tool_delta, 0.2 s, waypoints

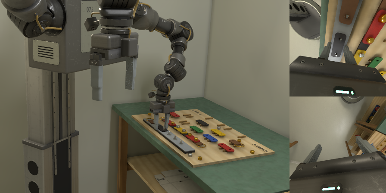R -57 203 786, 0 100 0, 52 0 85, 110. L 104 591 1637, 0 100 0, 91 0 41, 41. Base. Camera 627, 1 27 96, 100 -5 0

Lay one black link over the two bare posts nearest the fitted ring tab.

R500501500500500500500 L500502501500500501498 B500500500
